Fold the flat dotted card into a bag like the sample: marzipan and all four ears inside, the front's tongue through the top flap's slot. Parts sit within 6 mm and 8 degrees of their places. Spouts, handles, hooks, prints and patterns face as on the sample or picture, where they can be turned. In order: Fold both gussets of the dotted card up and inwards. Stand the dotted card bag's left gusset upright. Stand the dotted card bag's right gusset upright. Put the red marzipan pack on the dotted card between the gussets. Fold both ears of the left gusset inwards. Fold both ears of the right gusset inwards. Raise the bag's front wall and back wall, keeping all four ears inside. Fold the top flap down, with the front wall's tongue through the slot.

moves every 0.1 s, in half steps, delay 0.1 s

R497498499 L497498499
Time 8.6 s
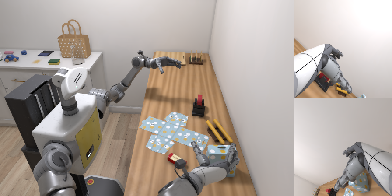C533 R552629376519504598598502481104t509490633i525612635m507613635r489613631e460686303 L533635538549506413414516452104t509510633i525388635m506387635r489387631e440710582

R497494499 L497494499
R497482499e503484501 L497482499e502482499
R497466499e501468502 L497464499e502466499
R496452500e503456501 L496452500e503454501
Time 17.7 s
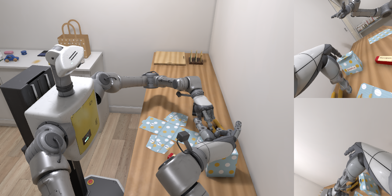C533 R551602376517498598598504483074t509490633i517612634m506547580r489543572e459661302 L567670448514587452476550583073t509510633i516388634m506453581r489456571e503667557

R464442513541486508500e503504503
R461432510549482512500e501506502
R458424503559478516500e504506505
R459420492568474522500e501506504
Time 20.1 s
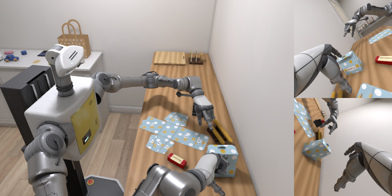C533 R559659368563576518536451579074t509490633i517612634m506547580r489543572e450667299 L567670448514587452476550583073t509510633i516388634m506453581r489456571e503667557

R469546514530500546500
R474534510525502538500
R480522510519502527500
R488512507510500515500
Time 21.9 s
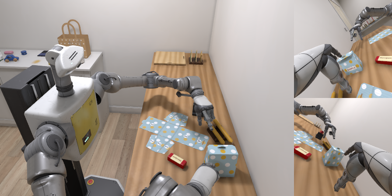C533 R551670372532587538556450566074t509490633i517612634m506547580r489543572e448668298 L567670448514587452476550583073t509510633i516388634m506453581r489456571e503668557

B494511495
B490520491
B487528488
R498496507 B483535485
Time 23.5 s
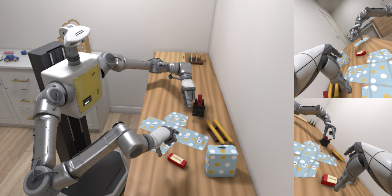C533 R519670422540587530569450552074t509490633i517612634m506547580r489543572e403668373 L552670492503587450495550587073t509510633i516388634m506453581r489456571e514668613

B478546480
B481540482
B484533485
B487526489
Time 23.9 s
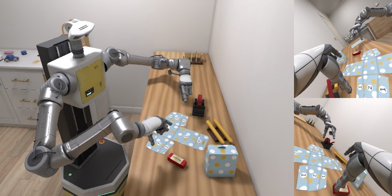C533 R512670438542587527573450548074t509490633i517612634m506547580r489543572e392668399 L550670506499587450501550587073t509510633i516388634m506453581r489456571e520668630

B491518492
B495510496
hold
hold
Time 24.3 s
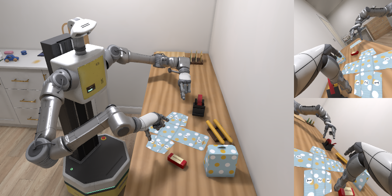C533 R510670443542587526573450546074t509490633i517612634m506547580r489543572e390668404 L549670511498587450503550587073t509510633i516388634m506453581r489456571e522668634

hold
hold
hold
hold
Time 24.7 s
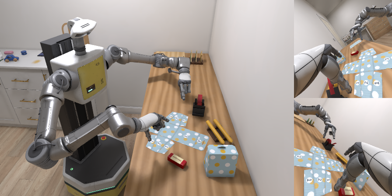C533 R510670443542587527573450546074t509490633i517612634m506547580r489543572e390668404 L549670510498587450503550587073t509510633i516388634m506453581r489456571e521668634

hold
hold
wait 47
R498502501 L498502501
R498506501t501503501i500497502 L499506503t501497501i500503501
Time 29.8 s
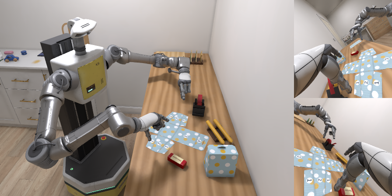C533 R510670443542587527573450546074t509490633i517612634m506547580r489543572e390668404 L549670510498587450503550587073t509510633i516388634m506453581r489456571e521668634

R498514501 L499514503
R498518501i500495501 L501518502i500505501
R497522499t500502500i499498500 L501522502t500498500i500504501
R497522499t500509502i500494502m500500499r500501498 L501522504t500492502i500510502m500500498r500500499
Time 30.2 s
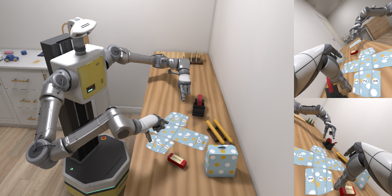C533 R510673443542587527573450546068t509493634i517607636m506547580r489543572e389669405 L549673510499587450503550587069t509508634i516392635m506453581r489456571e521669634

R497522499t500500499i500505499m501500500r500501500 L500522504t500500499i500502500m500500499r499500500
R498520501t500501499i500503498 L499520503t501498499i500502499r500500501
R498520501t500500499i500500499m500500501r500500501 L499520503i500500499m500500501r500500501
R500522500t501504500i500496500 L501522502t501496500i500503500
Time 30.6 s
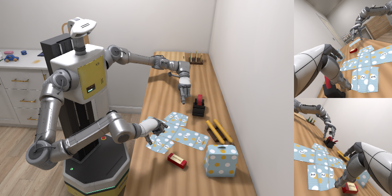C533 R510679442542587527573450546064t510496634i516606636m507547580r489544572e388672406 L550678511499587450503550587061t510503634i517398635m506453580r489456572e519672635

R500522500t501505500i500495500 L501522502t501495500i500503500
R497520499t501504500 L501520504t500489501i500510501m500500499r500500498
R497520499t501504500i500497500 L501520504t501476500i501524500m500500497r500500497
R497522499t501505500i500496500 L500522504t500499500i500500499m500499500r500501500
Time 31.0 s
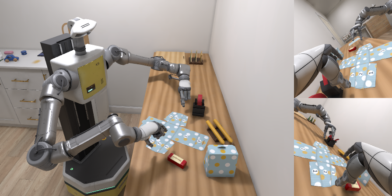C533 R511683442542587527573450546056t511501634i516600636m507547580r489544572e388674407 L550683511498587450503550587053t511497634i517403636m506453580r489456571e518674635

R498522501t501505500i500496500 L501522502t499503499i499495498m500500501r500500501
R498522501t501505499i500496500 L501520502t499500499i499498499m500500501
R497520499t501504497i500496498 L501520502t501483499i501516500m500500497r500499498
R497520499t501504496i500496497 L500522504t500500498i500501497m500500501r500500501
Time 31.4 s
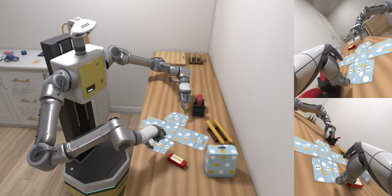C533 R510688442542587527573450546048t512507634i517596636m507547580r489544572e387677407 L551688512498587450503550587044t512491634i516408635m506453580r489457571e517676635

R500522500t501504495i500495495 L500522504t500503495i500497495
R500524500t501505498i500495498 L501524502i499494495m500500502
R499526503t501512499i501488499m500500497r500500497 L499526498t500498499i500501500r500500499
R499528503t500500499i500500498m500500499r500499500 L497528499t500487498i501513498m500500497r500500497
